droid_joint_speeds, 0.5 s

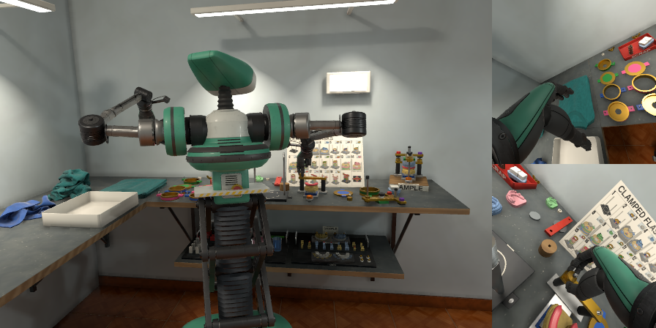R joints 91 114 -102 134 56 -45 39, 360 -409 106, 0 -1 -100, 99 -10 1, 19, tips 14 29 124, 24 64 125, 6 64 125, -10 43 56, -22 41 51. L joints 83 94 -48 130 87 -83 37, 398 333 335, 0 1 -100, -100 -1 0, 96, tips 15 12 123, 21 -106 124, 4 -106 125, -13 -107 122, -28 -104 102. Torso joints 263. Base. Camera -1461 141 523, 97 -14 -19, -15 -99 -3

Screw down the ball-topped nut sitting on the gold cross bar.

[-0.05, -0.11, 0.15, -0.48, 1.70, -0.06, -2.55, 0.66, 0.000, -0.015, 0.000, 0.001, 0.015, -0.001, 0.000, 0.017, 0.001, 0.000, -0.004, 0.008, 0.000, -0.003, 0.007, 0.00, 0.00, 0.00, 0.00, 0.00, 0.00, 0.00, 0.00, 0.000, 0.000, 0.000, 0.000, 0.000, 0.000, 0.000, 0.000, 0.000, 0.000, 0.000, 0.000, 0.000, 0.000, 0.000, 0.001, 0.000, 0.000, 0.000]
